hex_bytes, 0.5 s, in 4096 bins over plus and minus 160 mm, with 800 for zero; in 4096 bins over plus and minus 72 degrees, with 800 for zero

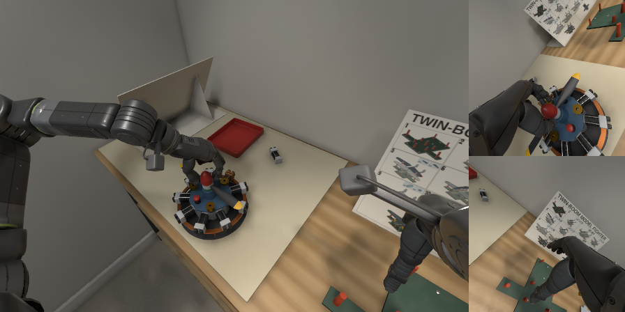R 221 324 131, 0 100 0, 67 0 74, 96, tips 15 -12 123, 21 106 124, 4 106 125, -13 107 122, -28 104 102. L -107 410 366, -1 100 1, -93 0 -37, 37, tips 15 -21 125, 24 -73 126, 6 -73 125, -10 -40 65, -22 -39 59. Base. Camera 1398, -5 68 73, 100 8 0

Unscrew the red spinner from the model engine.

8058048018008008000008008008008008008008008008008008008008008008007FF8058027FF7F9D98B958027B380080184480080184A800800800800800800800800800800
